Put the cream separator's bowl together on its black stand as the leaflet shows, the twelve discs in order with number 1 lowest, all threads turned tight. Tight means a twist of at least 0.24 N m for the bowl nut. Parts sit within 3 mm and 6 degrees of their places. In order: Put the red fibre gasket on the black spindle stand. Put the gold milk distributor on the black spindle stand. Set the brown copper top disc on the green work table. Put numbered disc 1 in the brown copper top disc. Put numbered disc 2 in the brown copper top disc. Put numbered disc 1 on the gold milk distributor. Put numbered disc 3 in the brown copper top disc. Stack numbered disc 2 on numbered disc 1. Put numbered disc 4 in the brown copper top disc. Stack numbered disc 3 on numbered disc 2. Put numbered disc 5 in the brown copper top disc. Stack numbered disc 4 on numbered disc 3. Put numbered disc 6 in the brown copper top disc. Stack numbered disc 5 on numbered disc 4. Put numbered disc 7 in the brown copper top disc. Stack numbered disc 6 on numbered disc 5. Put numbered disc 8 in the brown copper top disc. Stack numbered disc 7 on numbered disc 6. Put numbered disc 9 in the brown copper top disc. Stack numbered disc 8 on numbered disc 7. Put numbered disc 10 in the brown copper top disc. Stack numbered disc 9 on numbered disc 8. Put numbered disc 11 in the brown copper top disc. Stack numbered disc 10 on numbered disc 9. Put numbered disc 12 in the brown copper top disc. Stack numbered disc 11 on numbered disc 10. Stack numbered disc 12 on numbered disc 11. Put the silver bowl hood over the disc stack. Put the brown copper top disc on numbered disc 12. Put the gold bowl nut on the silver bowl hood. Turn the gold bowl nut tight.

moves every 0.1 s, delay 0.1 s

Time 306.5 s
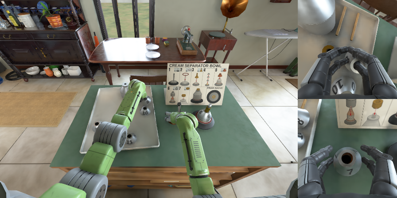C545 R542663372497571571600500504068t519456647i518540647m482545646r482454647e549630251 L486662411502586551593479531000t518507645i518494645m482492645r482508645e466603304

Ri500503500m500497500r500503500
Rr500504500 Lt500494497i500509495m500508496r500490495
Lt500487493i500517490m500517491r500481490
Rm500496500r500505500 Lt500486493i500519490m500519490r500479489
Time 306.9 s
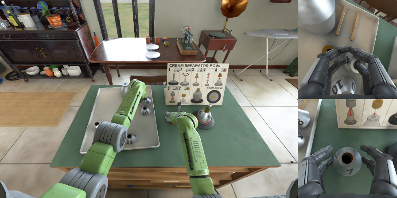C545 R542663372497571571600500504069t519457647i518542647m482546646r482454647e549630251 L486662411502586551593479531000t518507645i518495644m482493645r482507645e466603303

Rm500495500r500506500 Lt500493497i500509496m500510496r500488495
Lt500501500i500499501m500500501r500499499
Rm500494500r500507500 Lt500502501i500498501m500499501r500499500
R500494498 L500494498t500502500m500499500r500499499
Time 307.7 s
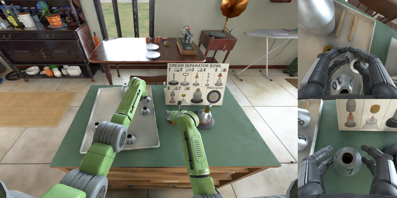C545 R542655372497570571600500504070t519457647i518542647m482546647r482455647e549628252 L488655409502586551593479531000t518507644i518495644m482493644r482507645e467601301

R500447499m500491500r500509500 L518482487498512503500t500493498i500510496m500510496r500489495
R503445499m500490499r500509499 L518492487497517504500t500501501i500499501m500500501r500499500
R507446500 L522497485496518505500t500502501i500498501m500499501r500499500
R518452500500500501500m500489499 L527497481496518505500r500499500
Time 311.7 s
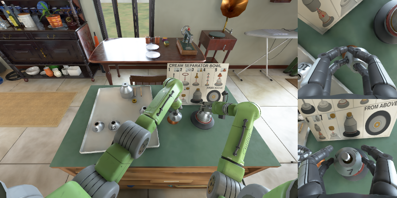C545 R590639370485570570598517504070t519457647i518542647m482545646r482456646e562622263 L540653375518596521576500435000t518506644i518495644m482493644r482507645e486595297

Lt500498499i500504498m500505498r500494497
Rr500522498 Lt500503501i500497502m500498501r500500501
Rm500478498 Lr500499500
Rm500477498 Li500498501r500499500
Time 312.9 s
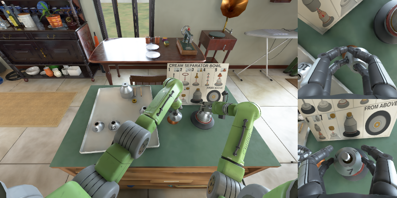C545 R590639370485570570598517504070t519457647i518542647m482544647r482455647e562622263 L540653375518596521576500435000t518508645i518493645m482492645r482508645e486595297

R500502500m500475496r500525496 L498500499t500511502i500488502m500491502r500509501
R499503500 L498501499t500515501i500484501m500487501r500513501
R499502500 Li500487501m500488501r500513501
R497502499 L499500499t500506500r500510500
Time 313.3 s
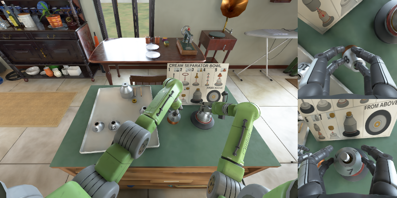C545 R590640370485570570598517504070t519457647i518542647m482544647r482456647e562622264 L540654375518596521576500435024t518521646i518481646m482482646r482518646e486596297

R497501498r500526496 Lr500504500
R497501498m500474496 Li500499500r500501500
R497501499 L499498498t500499500r500499500
R498503499 L501492494
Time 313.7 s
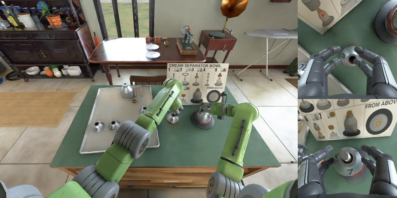C545 R589641370485570570598517504070t519457647i518542647m482544647r482456647e561623263 L540654375518596521576500435032t518524646i518476647m482477646r482524646e486596297

R499504499m500474495r500527495 L503484490i500501500
R499506498500500496500 L503479490
R500508498500500491500m500473495 L502479492
R500512499500500488500 L501485495
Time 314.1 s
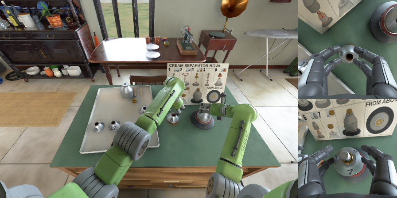C545 R589644370488570570599514504070t519457647i518542647m482544647r482456647e560624262 L541648372518596521576500435030t518523646i518477647m482477646r482523646e486593295

R500514500501500488500r500527495
R500513499501500492500 Le500503501
R500509499r500528495
R499505499m500472495
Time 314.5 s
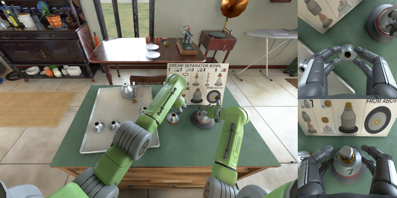C545 R590649370497571571600500504070t519457647i518542647m482544647r482456647e558627260 L542645372518596521576500435030t518523646i518477647m482477646r482523646e487593295

R499502499
hold
L498499499
hold
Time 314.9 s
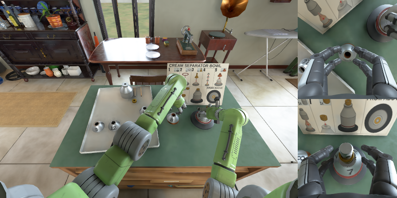C545 R590650371497571571600500504070t519457647i518542647m482544647r482456647e558627260 L542645372518596521576500435030t518523646i518477647m482477646r482523646e487593295

Rm500471495r500529495
Rm500471495
Rt500497500i500503500m500473495r500526495 L499498498
Rt500492500i500509500m500479497r500521498 L495491498
Rt500487500i500514500m500486500r500514500 L489484498
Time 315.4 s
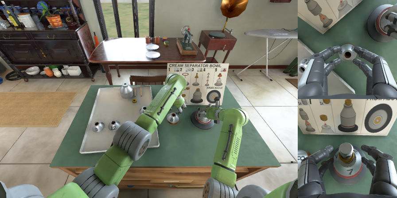C545 R590650371497571571600500504073t519455647i518544647m482544646r482456646e558627260 L541645371518596521576500435030t518523646i518477647m482477646r482523646e486593295

Rt500484500i500517500m500494502r500506502 L472486496500500498500
Rt500488500m500499503r500502503 L454496493500500496500
Rm500502502r500499502 L442503492500500495500
Rm500505501r500496501 L440505493500500496500
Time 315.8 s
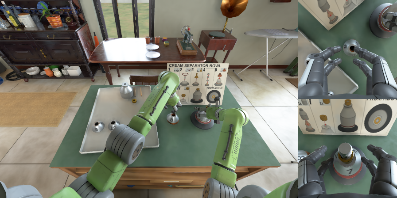C545 R590650371497571571600501504107t519438647i518561647m482546649r482454649e558627260 L528641370521595522576498435030t518523646i518477647m482477646r482523646e475597289

Rm500508500r500493500 L440506493500500496500
Rm500512499r500488499 L440507493500500496500
R500491499m500512498r500488498 L440507492500499496500
R499479499m500509498r500490498 L440506492500499496500
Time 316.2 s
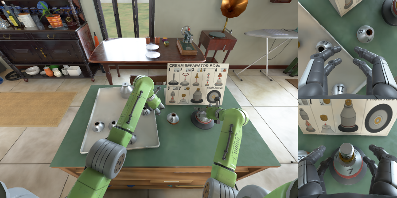C545 R590650371497571571600500504109t519437647i518562647m482556649r482445649e558627260 L505643368527594523576494435030t518523646i518477647m482477646r482523646e462603281

R496464499 L440506492500500496500
R491454499m500503499r500497499 L439506492500500497500
R484449499 L440506492500500497500
R476450499 L440506493500500496500
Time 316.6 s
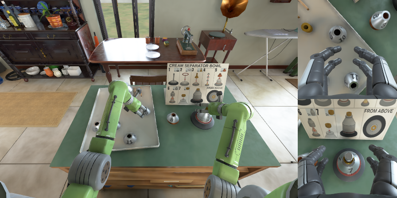C545 R587633371497570571600500504109t519437647i518562647m482563647r482437647e559621263 L478646365533591523575489435030t518523646i518477647m482477646r482523646e452606275

R467456500 L441507493500500496500
R459462500 L440507493500500496500
R452471500 L441506492500500496500
R449477500 L441506492500499496500
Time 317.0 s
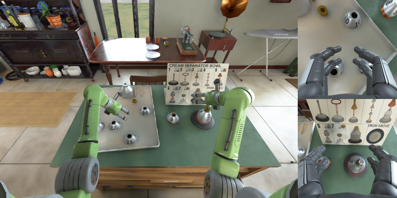C545 R574618371498571571600500503109t519437647i518562647m482563647r482437647e556615265 L456648363538589524575485435030t518523646i518477647m482477646r482523646e444606273

R447485500 L442506492500499497500
R446492500 L442506492500500497500
R449507500 L442505493500500496500
R456523500 L445506493500500496500
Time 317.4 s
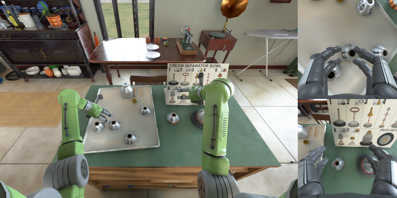C545 R550614372498571571600500503109t519437647i518562647m482563647r482437647e550614264 L430651360544586524574480435030t518523646i518477647m482477646r482523646e435605275

R470540500 L460510495
R485550500 L477514496
R495554499 L492510498
R500556498 L499503499
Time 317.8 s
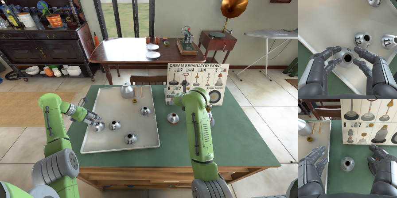C545 R541630372498571570600500503109t519437647i518562647m482563647r482437647e549622258 L418656358547585523573478435030t518523646i518477647m482477646r482523646e430606278

R502554498e501530489 Le500518500
R502552498
R501541499
R500529499
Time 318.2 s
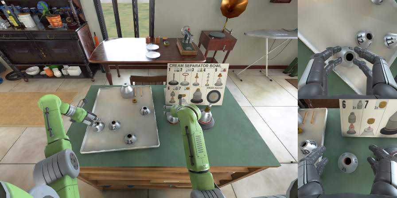C545 R541652372497571570600500504109t519437647i518562647m482563647r482437647e549631254 L418656359546586524573479435030t518523646i518477647m482477646r482523646e429607278

R500515499 Le500513500
Le500512500
hold
hold
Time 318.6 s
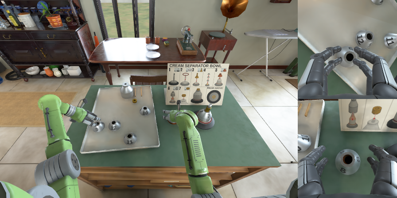C545 R541658372497571571600500504109t519437647i518562647m482563647r482437647e549632253 L418656359546586524573479435030t518523646i518477647m482477646r482523646e429609278

hold
hold
R501499499
R502499499 L501499499
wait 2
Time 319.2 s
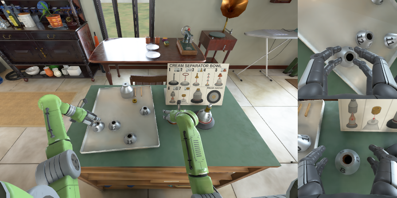C545 R541658372497571571600500504109t519437647i518562647m482563647r482437647e549632253 L418656359546586524573479435030t518523646i518477647m482477646r482523646e429609278

L501499499
hold
R501500499t500503500i500499500m500499500r500501500 Lt500499500i500503500m500502500r500498500
R501504499500500499500t500506500i500493500m500493500r500507500 L501503503t500496500i500505500m500505500r500496500
R501509499i500490500m500490500r500510500 L501508507i500505500r500496500
R500511499i500496500m500496500r500504500 L499513511t500496500i500505500m500505500r500496500
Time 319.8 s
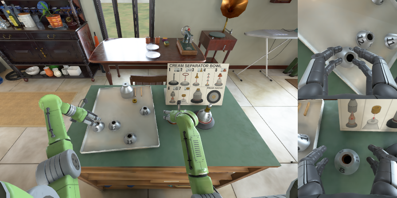C545 R542660372498571571600499504097t519442647i518555647m482556647r482444647e549633253 L418658361546586524573479435022t518520646i518482647m482481646r482520646e429610279

R500511500i500496500m500496500r500504500 L497514512501499500500t500496500i500505500m500505500r500496500
R500507499t500501500m500497500r500503500 L498510508t500496500i500505500m500505500r500496500
Rt500502500 Lt500496500i500506500m500505500r500495500
Rt500504500 L501499499500500500500t500496500i500506500m500505500r500495500
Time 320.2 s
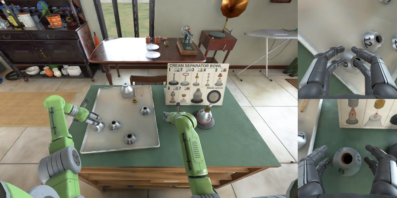C545 R541663372498571571600499504093t519444647i518553647m482553647r482447647e549633252 L417662364546585524574478436013t518515646i518487647m482486647r482516647e428611281

R501499499t500502500i500496500m500496500r500503500 Lt500496501i500506500m500501500r500495500
Ri500499500m500499500r500501500 Lt500496501i500506500m500500499r500500499
Rt500502500i500497500m500497500r500503500 Lt500495500i500506499r500501499
Rt500502500i500502500m500502500r500499500 L500499499t500494500i500504500r500501500
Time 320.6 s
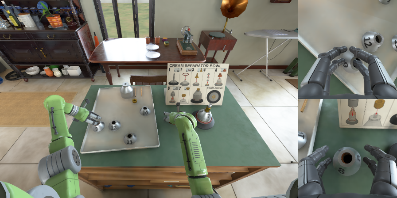C545 R541663372498571571600499504089t519446647i518551647m482551647r482449647e549633252 L417662364546585524574478436000t518510647i518494647m482486646r482515646e427611282

L500499499t500494500i500502500
Rt500502500i500498500m500498500r500502500 Lt500498499i500503498m500502499r500497499
R500500499t500505500i500496500m500496500r500504500 Lt500497498i500507497m500505499r500494498
R499500499 Lt500498498i500506497r500495498
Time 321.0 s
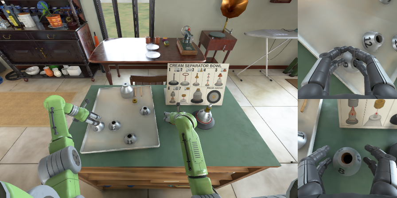C545 R541663372498571571600499504082t519451647i518549647m482549647r482451647e549633252 L417662364546585524574478436000t518508647i518495647m482487646r482514646e427611282

R499500499t500504500i500496500m500495500r500504500 Lt500496498i500507498m500505499r500495499
Ri500496500m500495500r500504500
Ri500496500r500504500 Lr500496499
Rt500502500i500496500m500501500r500504500 L501498499
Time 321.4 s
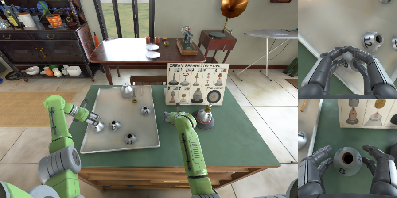C545 R541663372498571571600499504076t519453647i518545647m482546647r482454647e549633252 L417662364546585524574478436000t518508647i518496647m482489646r482512646e427611282

Rt500503500m500501500r500499500 L501493499
Rr500499500 L501487499
Rt500501500i500497500m500496500r500504500 L500478499i500505497
Rt500501500i500496500m500494500r500506500 L500472498e499490501
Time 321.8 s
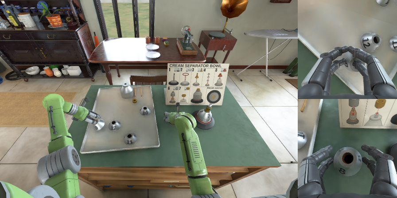C545 R541663372498571571600499504071t519456647i518543647m482547647r482454647e549633252 L417657364546585524574478436000t518508647i518496647m482490645r482511646e427608282

L501473499t500497498e499492502
L501481499i500505498
L500488499
Ri500503500m500496500r500503500
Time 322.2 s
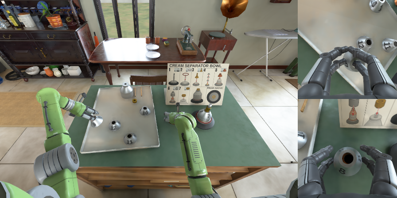C545 R541663372498571571600499504067t519457647i518540647m482546647r482455647e549633252 L417649364546585524574479436000t518508646i518496646m482490645r482511646e427606282

L501499499
Rm500495500
Rm500494500r500504500
hold
R501495499m500493500r500505500 L505499499t500497499i500504498
R501486499m500493499r500506499 L515498500500500501500
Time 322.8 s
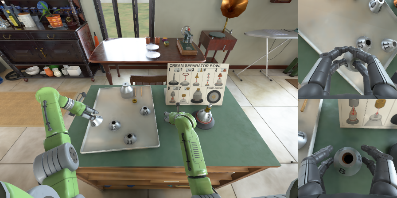C545 R541663372498571571600499504070t519457647i518542647m482546647r482455647e549633252 L418649364546585524574478436000t518508646i518496646m482490645r482511646e427606282

R501473499m500493499 L529498502500500502500
R501461499m500492499r500507499 L543497503500500503500
R500451499 L553497504500500504500
R500446499r500508500 L558497504500501504500
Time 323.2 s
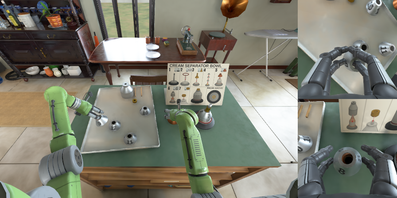C545 R541651372498571571600499504070t519457647i518542647m482545646r482454646e549629255 L430649365543587524574481436000t518508646i518496646m482490645r482511646e436607280

R503445499m500492500 L558498505500501504500
R509445499r500509500 L558498505500500504500
R519451499500500501500m500491500 L558497505500500504500
R534462498500500504500r500510500 L558497504500501503500t500498498e521503503
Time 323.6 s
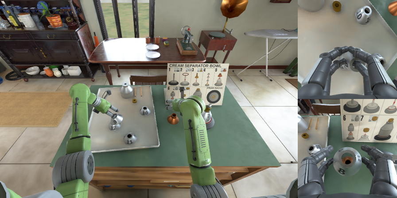C545 R543629372498570571600500504070t519457647i518542647m482545646r482454646e549622261 L454648367538590524575485436000t518508646i518496646m482490645r482511646e445608278

R546476498500500506500m500490500 L558497504499501503500e521502506
R554488498500500506500r500511500 L558497505499500504500
R556496498499500505500 L558497505500500504500t500497499
R556499497499500505500m500489500r500512500 L558498504500500503500
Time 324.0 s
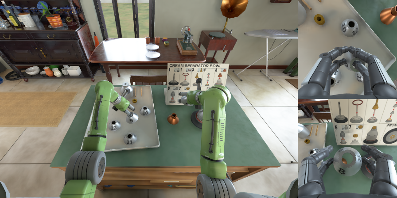C545 R562620371492570571600507504070t519457647i518542647m482545647r482455647e555618264 L477647370532592522576489436000t518509646i518496646m482490645r482511646e454608281

R555499497500500506500 L557497505500500503500
R554501497500501506500m500488499r500512499 L557497505500500504500
R546509498500501505500 L557497505501501504500
R530523498m500487499r500512499 L557497504501501504500
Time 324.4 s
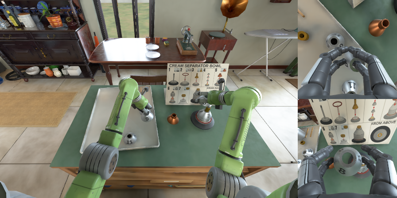C545 R584621370486570570599516504070t519457647i518542647m482545647r482455647e563616267 L501647372527594522576493435000t518509646i518496646m482490645r482511646e465605286

R514533498r500513499 L557497504500500503500
R504532498m500487499 L557497504500500503500
R500527498m500486499 L554497504500500503500i500503498
R499522498r500514499 L550497504500500503500
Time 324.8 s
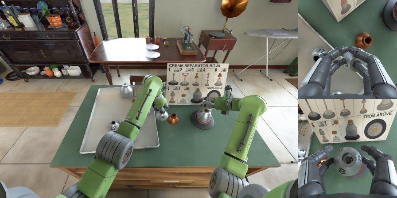C545 R590635370485570570598517504070t519457647i518542647m482545647r482455647e562621265 L527646374521596521576498435000t518509646i518496646m482490645r482510646e478598293

R500516499 L541500503501500503500t500498499
R500507499m500485499 L528506502i500503499
L515512501
Rr500515499 L504516500
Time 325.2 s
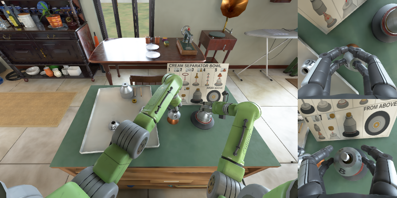C545 R590639370486570570599517504070t519457647i518542647m482545647r482455647e561622263 L540648375518596521576500435000t518509646i518495646m482490645r482510646e486593297

Rm500484498r500515498 L499514499
R498499499r500516498 L498508499
L499502499500501500500
Rm500484498
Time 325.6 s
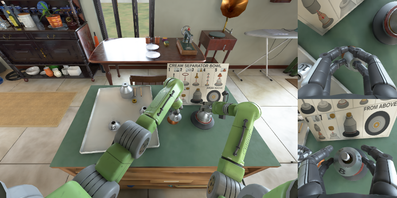C545 R590639370486570570599517504070t519457647i518542647m482545647r482455647e562622264 L541653375518596522576500435000t518509646i518496646m482490645r482510646e487595297

Rm500483498 L499499499500500500500t500497499
Rr500517498
hold
hold
Rm500482498r500518498
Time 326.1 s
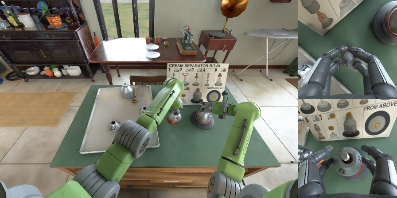C545 R590639370486570570599517504070t519457647i518542647m482544646r482455646e562622264 L541653375518596521576500435000t518508646i518495646m482490645r482510646e487595297

hold
R498498499 L498499498
Rm500481498r500519498 L497499498
hold
R498499498
hold
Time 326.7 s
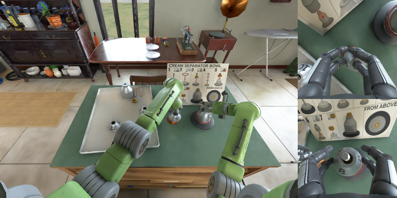C545 R590639370486570570599517504070t519457647i518542647m482544646r482455646e562622263 L541653375518596521576500435000t518508646i518495646m482490645r482510646e486595297

R499499499m500480498r500520498
Lt500498499
R499501500r500521497 L499500499t500502500i500499500m500499500r500501500
R499503501499500500500 L499501499t500510501i500488501m500492501r500507501
R498504500m500479498 L499501499t500515500i500481501m500488501r500512501
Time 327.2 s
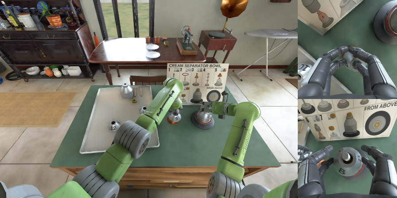C545 R590640370486570570599517504070t519457647i518542647m482544646r482455646e562622264 L541653375518596521576500435000t518510646i518495646m482490645r482511646e486595297

R498503499r500521497 L499501499t500513500i500482501m500489501r500511501
R497502499 Lt500507500i500489500r500509500
R497501499m500478497r500522497 Li500496500r500504500
R497501498 Lr500501500
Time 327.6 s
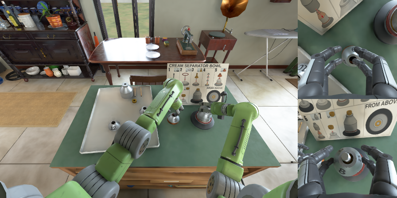C545 R589641371486570570599517503070t519457647i518542647m482545647r482456646e561623264 L541654375518596521576500435032t518524646i518476647m482478647r482523647e486596297

R497502498 Lt500499500m500499500r500499500
R498503499m500477497 L501492495
R498504499500500499500r500522497 L502484490i500501500
R499505499500500495500m500476497 L503478489
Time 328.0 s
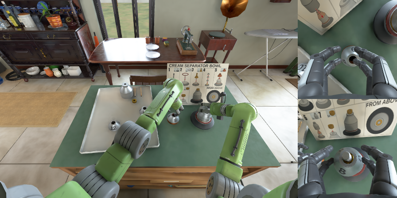C545 R589643370486570570599517503070t519457647i518542647m482545646r482456646e561623263 L541652374518596521576500435031t518524646i518476647m482477647r482523647e486595296

R500508499501500491500 L502478492
R500512499501500488500 L500485496
R500514499501500488500m500475497r500523498 L499493498
R500510499501500492500
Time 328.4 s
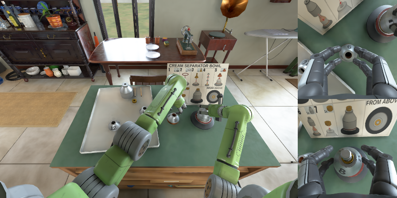C545 R589647371495571570600504504070t519457647i518542647m482545646r482456646e558626261 L542645372518596521576500435030t518523646i518477647m482477647r482523647e487593295

R499506499
R499502499r500524497
R499501498m500475497
hold
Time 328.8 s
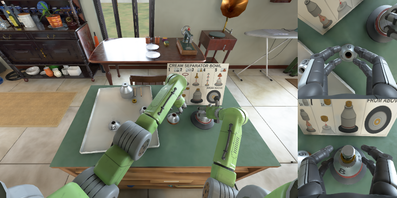C545 R589650371498571570600499504070t519457647i518542647m482544647r482456647e558627260 L542645372518596521576500435030t518523646i518477647m482477647r482523647e487593295

Rm500474497e502505504 Le500505501
Rm500474496
Rr500525496
Rm500473496
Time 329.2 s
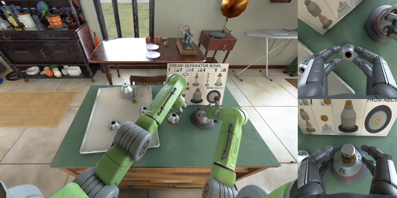C545 R589650370498571570600499504070t519457647i518542647m482544647r482456647e558628260 L542645372518596521576500435030t518523646i518477647m482477647r482523647e487594295

R499499499t500497500i500504500m500476497r500522497 L498499499
Rt500492500i500509500m500482499r500516499 L490500502500500498500
Rt500487500i500514500m500489501r500509501 L480502505500500496500
Rt500484500i500517500m500498503r500501503 L465504510500500494500
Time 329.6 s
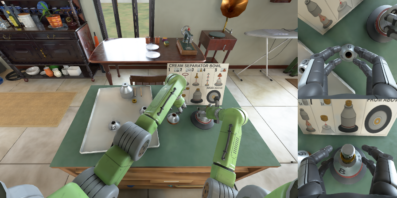C545 R589650371498571570600499504086t519449647i518551647m482545647r482455647e558628260 L538646373521596521576498435030t518523646i518477647m482477647r482523647e484595295

Rm500501502r500497502 L453506514501501492500
Rm500505501r500495501 L446507517501501491500
Rm500507500r500492500 L444508517501501491500
Rm500510500r500488499 L445507517500500491500
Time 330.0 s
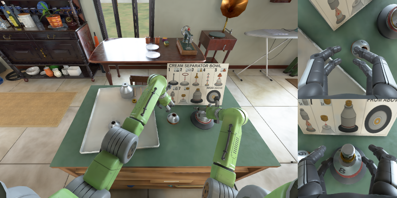C545 R590650371498571570600499504109t519438647i518562647m482549649r482449649e558628260 L519648380532592522574490434030t518523646i518477647m482477647r482523647e471601295

R500498499t500499500m500512498r500488498 L445508517500500491500
R500489499m500510498 L446507517501501490500
R499478499m500507498 L449508516501501490500
R499462499r500498499 L462510511501500493500e480508508
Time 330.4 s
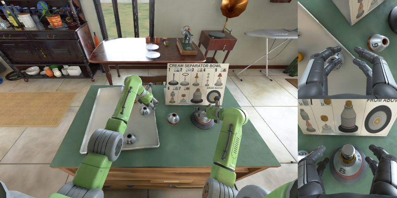C545 R590647371498571571600499504110t519437647i518563647m482560648r482439647e558627261 L500651387543588522572482433030t518523646i518477647m482477647r482523647e458604297

R497450499 L477514506
R489446499 L491511501
R478450499
R462464500
